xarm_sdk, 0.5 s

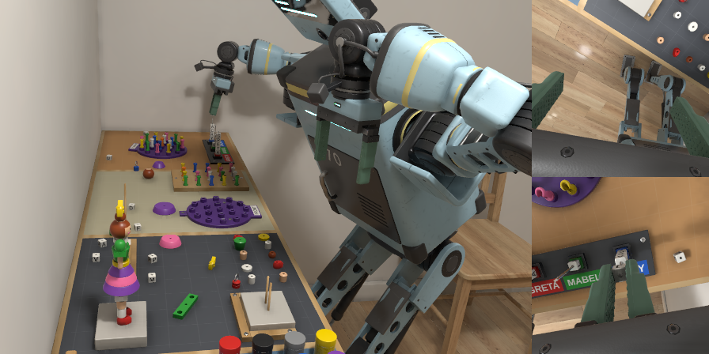R 109 -720 123, 20 -6 -98, -30 -95 0, 13. L 321 244 280, 0 0 -100, 0 -100 0, 110. Base. Camera 892 926 576, -49 -80 -35, -86 50 8
right.set_servo_cartesian([108.9, -720.0, 123.5, 180.0, -12.0, -17.5])
right.set_gripper_position(100)
left.set_servo_cartesian([320.9, 244.1, 280.2, 179.9, 0.0, 0.1])
left.set_gripper_position(850)
base.move(0.0, 0.0, 0.0)

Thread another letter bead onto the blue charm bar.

right.set_servo_cartesian([108.9, -719.9, 112.5, 180.0, -12.0, -17.5])
right.set_gripper_position(53)
left.set_servo_cartesian([321.0, 244.4, 280.2, 179.9, 0.0, 0.1])
